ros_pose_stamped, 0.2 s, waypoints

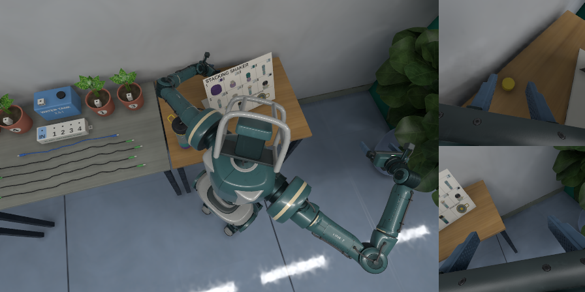R 481 -347 1219, 62 53 -58, 65 -76 0, 110. L 516 581 869, 77 -2 -64, -2 -100 1, 46. Base. Camera -274 -122 2194, 30 23 -93, 68 -74 3
right_pose: {position: {x: 0.4812, y: -0.3474, z: 1.2192}, orientation: {x: -0.833, y: -0.307, z: -0.432, w: 0.159}}
right_gripper: {position: 0.1097}
left_pose: {position: {x: 0.5156, y: 0.5814, z: 0.8688}, orientation: {x: 0.906, y: -0.007, z: 0.423, w: 0.009}}
left_gripper: {position: 0.0464}
base: {forward: 0.0000, left: 0.0000, turn_left: 0.000}

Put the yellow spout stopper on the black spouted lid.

right_pose: {position: {x: 0.4813, y: -0.3472, z: 1.2193}, orientation: {x: -0.832, y: -0.308, z: -0.433, w: 0.158}}
left_pose: {position: {x: 0.5362, y: 0.5837, z: 0.8297}, orientation: {x: 0.905, y: -0.013, z: 0.425, w: 0.012}}
base: {forward: 0.0000, left: 0.0001, turn_left: -0.001}
